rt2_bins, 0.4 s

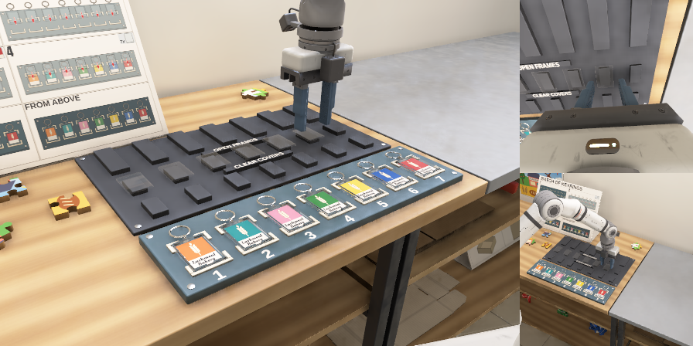R 681 -73 29, -1 0 -100, 36 -93 0, 44. Camera 0 197 317, 85 -23 -47, -24 -97 2

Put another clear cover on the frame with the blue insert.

0 132 132 125 128 128 128 152
